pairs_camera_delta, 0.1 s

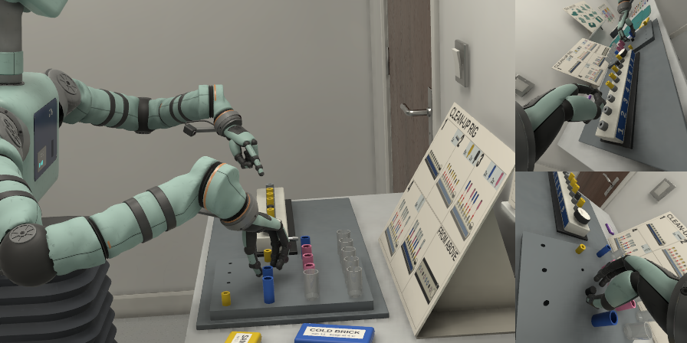R 17 158 1438, 12 95 30, 76 -28 59, 25, tips 13 21 105, 20 58 105, 5 58 105. L -16 5 1871, 23 97 5, -60 10 79, 0, tips 28 -65 80, 24 -93 102, 5 -34 53. Base. Camera 576, -7 -96 -26

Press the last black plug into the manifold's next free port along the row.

R: position x=+1 y=+7 z=+2 rotation rx=+0.0 ry=+0.1 rz=+0.0 grip=-9 thumb thumb_x=+0 thumb_y=+5 thumb_z=+0 index index_x=+0 index_y=-5 index_z=+0 middle middle_x=+0 middle_y=-5 middle_z=+0 | L: position x=+0 y=+0 z=+0 rotation rx=-0.1 ry=+0.0 rz=+0.0 thumb thumb_x=+0 thumb_y=-1 thumb_z=+0 index index_x=+0 index_y=+0 index_z=+0 middle middle_x=+0 middle_y=-1 middle_z=+0
